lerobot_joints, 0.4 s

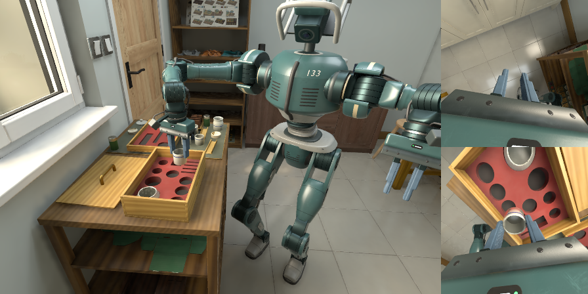R joints 93 46 -92 96 -88 91 39, 487 -224 158, -1 0 -100, 18 -98 0, 45. L joints 112 90 -97 126 -93 86 -144, 387 378 232, 34 0 -94, -1 -100 -1, 26. Torso joints 339. Base. Camera 970 324 578, -69 -53 -49, -61 79 1
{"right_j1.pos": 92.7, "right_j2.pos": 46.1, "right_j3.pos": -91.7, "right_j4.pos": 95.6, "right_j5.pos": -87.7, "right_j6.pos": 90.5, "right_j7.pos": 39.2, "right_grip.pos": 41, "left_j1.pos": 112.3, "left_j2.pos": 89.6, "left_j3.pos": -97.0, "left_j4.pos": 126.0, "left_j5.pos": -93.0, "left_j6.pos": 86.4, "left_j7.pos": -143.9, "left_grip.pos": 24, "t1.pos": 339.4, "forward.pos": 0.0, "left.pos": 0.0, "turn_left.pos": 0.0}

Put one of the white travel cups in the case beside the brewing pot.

{"right_j1.pos": 92.0, "right_j2.pos": 28.3, "right_j3.pos": -93.5, "right_j4.pos": 72.0, "right_j5.pos": -87.5, "right_j6.pos": 88.2, "right_j7.pos": 44.8, "right_grip.pos": 32, "left_j1.pos": 112.6, "left_j2.pos": 89.5, "left_j3.pos": -96.7, "left_j4.pos": 125.9, "left_j5.pos": -92.6, "left_j6.pos": 86.8, "left_j7.pos": -144.0, "left_grip.pos": 24, "t1.pos": 336.6, "forward.pos": -0.2, "left.pos": -0.1, "turn_left.pos": 0.0}
